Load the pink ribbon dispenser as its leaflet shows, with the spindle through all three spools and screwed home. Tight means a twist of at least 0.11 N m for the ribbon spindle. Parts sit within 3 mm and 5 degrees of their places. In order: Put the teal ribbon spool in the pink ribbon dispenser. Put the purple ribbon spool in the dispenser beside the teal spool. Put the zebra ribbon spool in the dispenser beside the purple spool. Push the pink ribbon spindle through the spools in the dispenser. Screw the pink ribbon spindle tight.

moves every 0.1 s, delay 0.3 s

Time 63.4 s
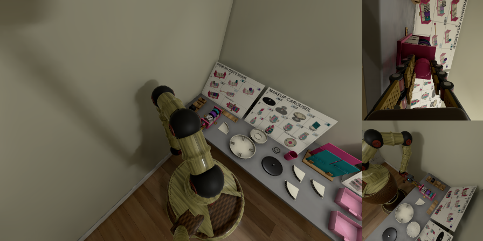C556 R543717388570500572512401489027e482617363

R500499499543500544500
R500499499543500544500
R500498499543500544500
R500498499542500544500
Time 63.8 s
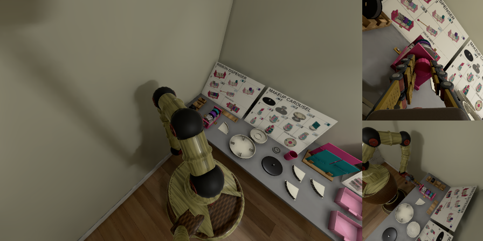C556 R543717388569500572562448441027e484616359

R500498499542500544500e503499492
R500498499543501544500
R500498499543501544500
R500498499543500544500
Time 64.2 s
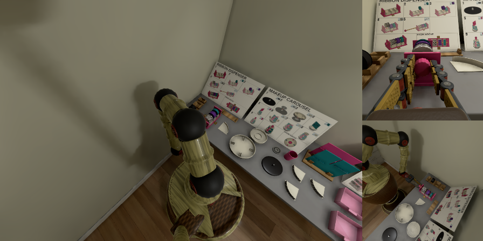C556 R543716388569500572571520432027e486615356

R500498499542500544500
R500498499542500544500
R500498499542500544500
R501498499542500544500
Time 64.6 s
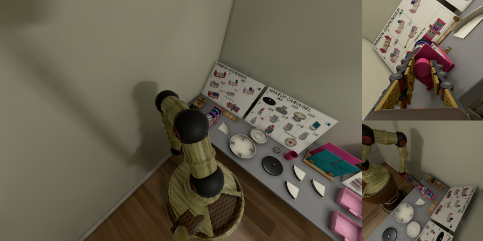C556 R543716388569500572529592472027e488614351

R501498499540501541500e502499492
R501498498535501537500
R501498498525500526500
R501498498514500514510
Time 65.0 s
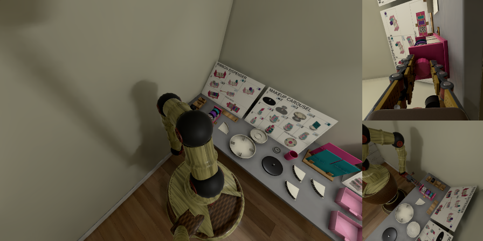C556 R543716388570500572472592528027e490613347

R501498498505500506500
hold
R500499499500500500500
R500499500
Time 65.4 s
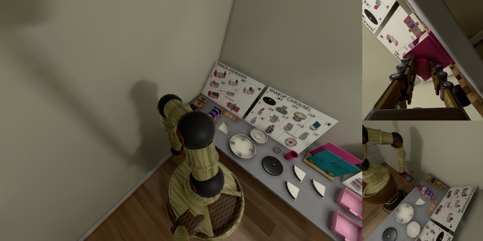C556 R543716388570500572455578543029e491612345

hold
R500498499499500498500
R500498499492500491500
R500499499483500482500
